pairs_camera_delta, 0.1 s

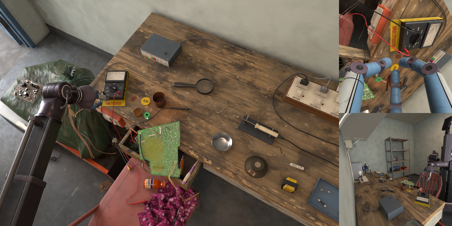R -283 -56 1114, 33 4 94, 42 -90 -11, 17, tips 0 -17 147, 14 9 147, -14 8 147. Camera 1059, -10 -46 -88

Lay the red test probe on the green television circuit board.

position x=+1 y=+4 z=+8 thumb thumb_x=+0 thumb_y=+1 thumb_z=+0 index index_x=+0 index_y=+0 index_z=-1 middle middle_x=+0 middle_y=+0 middle_z=+0
